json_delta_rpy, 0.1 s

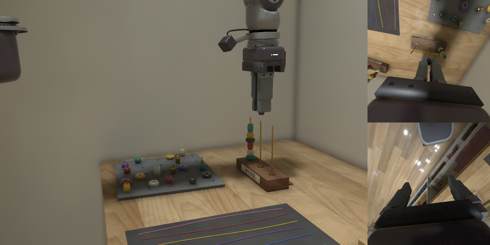R 326 -126 221, 0 0 -100, 0 100 0, 94. L 381 579 164, -1 -1 -100, -70 71 0, 12. Base. Camera 590 -124 291, -49 85 -21, 87 49 -4

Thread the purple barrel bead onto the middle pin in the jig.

{"left": {"position": {"x": -0.2, "y": -0.1, "z": -4.1}, "grip": 0.00}}
